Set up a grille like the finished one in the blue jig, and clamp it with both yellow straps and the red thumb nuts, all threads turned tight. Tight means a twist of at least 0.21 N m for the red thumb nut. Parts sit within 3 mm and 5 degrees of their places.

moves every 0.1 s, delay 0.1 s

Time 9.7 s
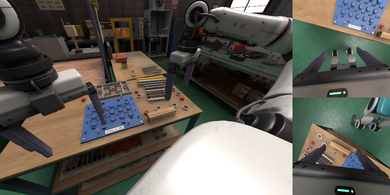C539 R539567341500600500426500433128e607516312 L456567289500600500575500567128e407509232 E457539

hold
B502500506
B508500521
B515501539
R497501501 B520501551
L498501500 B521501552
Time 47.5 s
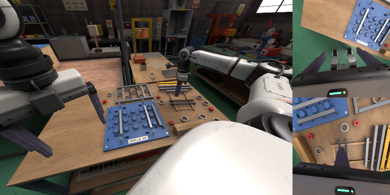C539 R557603380500600500520500598000e605540321 L456567289500600500575500567128e407509232 E457539

R525501513500488500500
R529509515500485500500
R527517514500485500500
R517519509500491500500
R506516503
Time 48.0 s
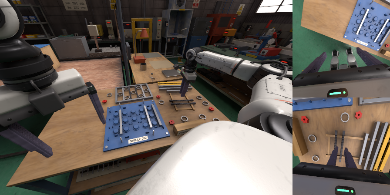C539 R569607386500600500499500600026e606541320 L456567289500600500575500567128e407509232 E457539

R500510501
R500505500
hold
R500500500
hold
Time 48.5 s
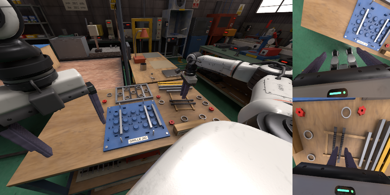C539 R571612387500600500497500600026e606541320 L456567289500600500575500567128e407509232 E457539

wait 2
R499503499
R499507499
R499512499500502500500
R499516499
R500515499500501500500
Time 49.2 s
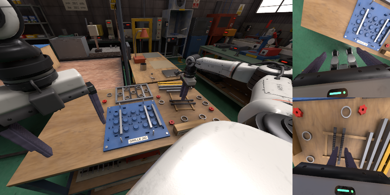C539 R571616386500600500499500600026e606541320 L456567289500600500575500567128e407509232 E457539

R500511500500501500500
R500506500
R500503500
hold
R500500500500500500474
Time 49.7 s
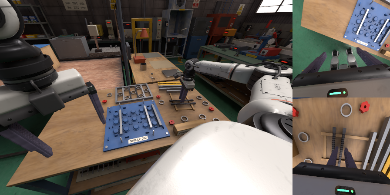C539 R570620386500600500500500600026e605541321 L456567289500600500575500567128e407509232 E457539

hold
hold
hold
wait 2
R500499500
R500495500
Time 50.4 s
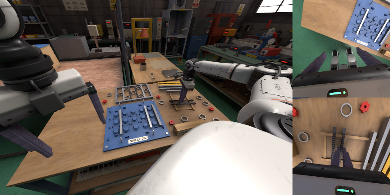C539 R570620386500600500499500600011e605541321 L456567289500600500575500567128e407509232 E457539

R500490500
R500481500
R498472499500501500500
R487468493500505500500
R475470487500509500500
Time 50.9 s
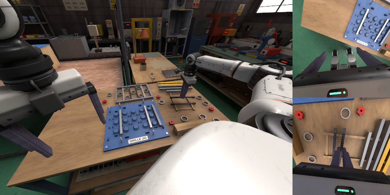C540 R570610386500600500501500600011e606541320 L456567289500600500575500567128e407509232 E457539

R465480482500515500500
R460491479499521500500
R459498478499523500500
R460500478500523500500
R460500478500524501500
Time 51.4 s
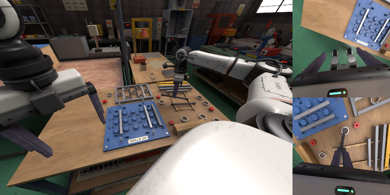C540 R550603376501600500534500594011e603540322 L456567289500600500575500567128e407509232 E457539

R460500479500524501500
R460500479500524501500e483493513 Le500500500
R460500479500524500500
R461498480500524500500
R461500479499524501500
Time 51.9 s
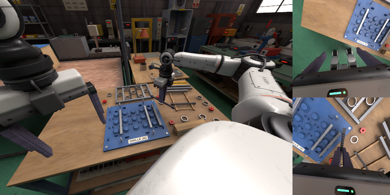C539 R528604365501600500572499570011e595537329 L456567289500600500575500567128e407509232 E457539

R460500479500524501500
R460500479500524500500
R459500478500523500500
R458502477500521501500e467492512
R460511479500515501500
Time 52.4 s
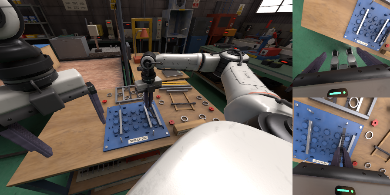C539 R505604353501600500594499533011e580535337 L456567289500600500575500567128e407509232 E457539

R467520483500509501500
R480523489
R492520496
R499512500500501500500
R501505500
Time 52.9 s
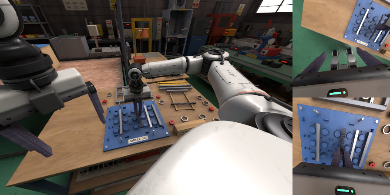C539 R493614347500600500598500521011e567535341 L456567289500600500575500567128e407509232 E457539

R500501500
hold
R500500500
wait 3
R500502500
R500504501
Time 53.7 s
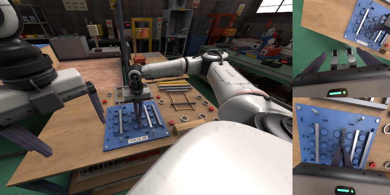C539 R493614347500600500598500521011e567536341 L456567289500600500575500567128e407509232 E457539

R501505501
R501505501
R500505500
R500505500
R500505500
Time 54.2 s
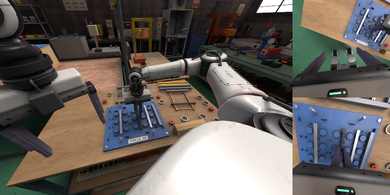C539 R493617348500600500598500521011e567537342 L456567289500600500575500567128e407509232 E457539

R500503500
R500501500
hold
hold
R500500500500500500510
R500500500500500500505
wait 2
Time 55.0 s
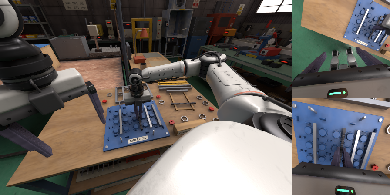C539 R493619348500600500598500521013e567537342 L456567289500600500575500567128e407509232 E457539

hold
hold
R500498500
R500493500
R501484500500499500500
R504473502500498500500
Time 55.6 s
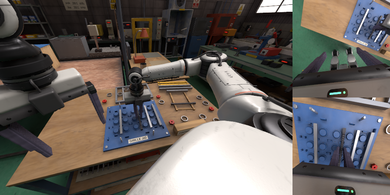C539 R493617348500600500598500521016e567537342 L456567289500600500575500567128e407509232 E457539

R515470506500495500510
R531477512499488500500
R544487518499480500500
R549494520500474500500
R549499520500471500500
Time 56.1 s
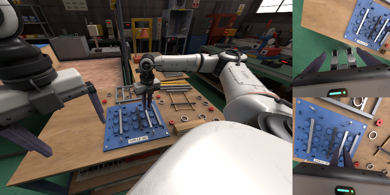C539 R508605354499600500590501543020e579535338 L456567289500600500575500567128e407509232 E457539

R549500520500470499500
R550500520500469499500
R550500520500469500500
R549501520500469500500
R549501521501470499500
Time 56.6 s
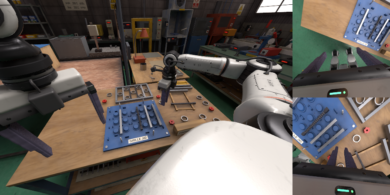C539 R535605364499600499553501585026e599539326 L456567289500600500575500567128e407509232 E457539

R549500521501470499500
R550500520500470499500
R549502520500473499500
R547505519500480500500
R538509515500488500500
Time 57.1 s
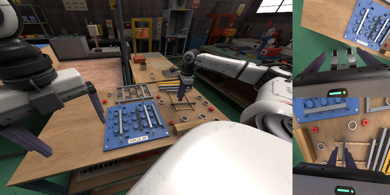C539 R563606374500600500504500600026e609541316 L456567289500600500575500567128e407509232 E457539

R523514509
R510515504
R502509502
R500504501
hold
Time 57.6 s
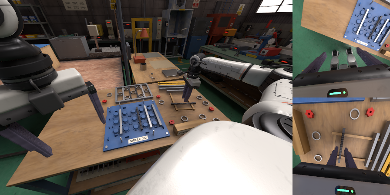C539 R572611378500600500497500600026e611542314 L456567289500600500575500567128e407509232 E457539

hold
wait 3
R500503500
R500507499
R500512499
R499516499
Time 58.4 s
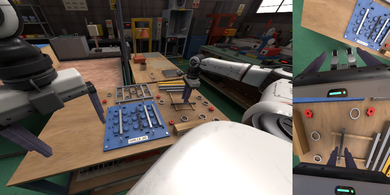C539 R571613377500600500497500600026e611542314 L456567289500600500575500567128e407509232 E457539

R499515500
R500511500
R500506500
hold
hold
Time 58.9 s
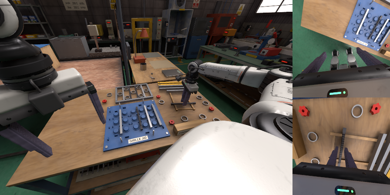C539 R571619377500600500497500600026e611541314 L456567289500600500575500567128e407509232 E457539

R500500500500499500474
hold
hold
hold
hold
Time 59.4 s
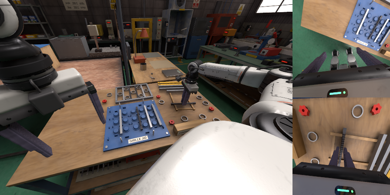C539 R571620377500600500496500600011e611541314 L456567289500600500575500567128e407509232 E457539

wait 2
R500496500
R500489500
R499479500
R496471499500502500500
R484468494500505500500
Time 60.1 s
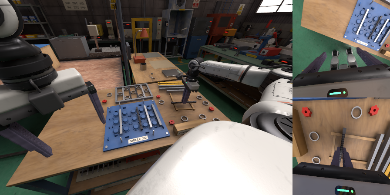C540 R571615377500600500496500600011e611541314 L456567289500600500575500567128e407509232 E457539

R470470488500509500500
R459481484500515499500
R453493483500521500500
R452499482500523500500
R452500481500524501500
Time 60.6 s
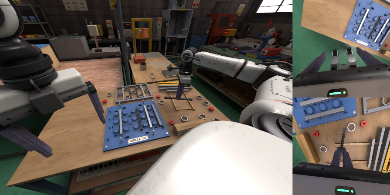C539 R554603371501600500519500598011e607540318 L456567289500600500575500567128e407509232 E457539

R453500481500525501500
R453500482500525501500
R453499482500525501500e473495520 Le500500500
R452499482499524500500e470493520
R452499482500524500500
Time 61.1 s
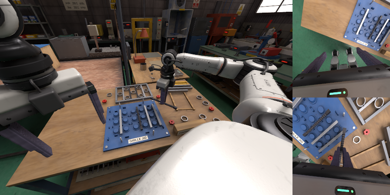C540 R526603361500600500564500577011e592538331 L456567289500600500575500567128e407509232 E457539

R453500482500525501500
R453500482500525501500
R453499482500525501500
R451500482500523500500
R451502481500521500500
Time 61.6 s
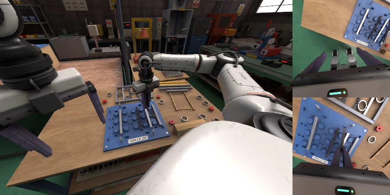C539 R502603352500600500590500544011e576537339 L456567289500600500575500567128e407508232 E457539

R455510482500515501500
R461519485500509501500e465502504
R476523491 Le500500500
R490520497500502500500e491506501
R499513500500501501500
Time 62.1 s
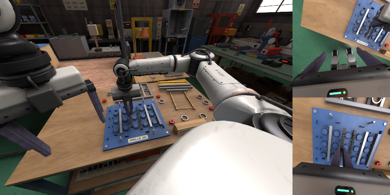C540 R480609345501600500598499522011e555536343 L456566289500600500575500567128e408508232 E457539

R501507500
R500501500
hold
hold
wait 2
R500501501
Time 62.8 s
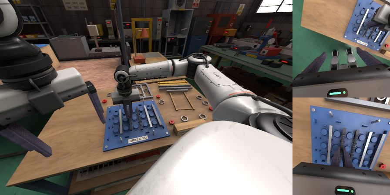C539 R480614344500600500598500521011e555539343 L456566289500600500575500567128e407508232 E457539

R500503501
R501505500
R500505500
R500505500
R500505500
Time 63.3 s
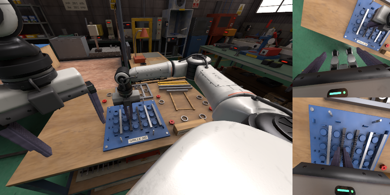C539 R480616345500600500598500521011e555540343 L456566289500600500575500567128e407508232 E457539

R500505500
R500504500
R500502500
hold
R500500500
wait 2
R500500500500500500510
R500500500500500500505
hold
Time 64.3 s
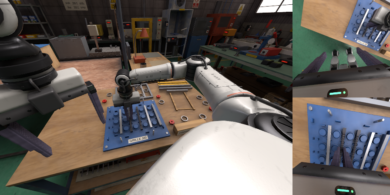C539 R480618345500600500598500521011e555541343 L456566289500600500575500567128e407508232 E457539

hold
hold
hold
R500498500
R500492500
R502483501500499500500
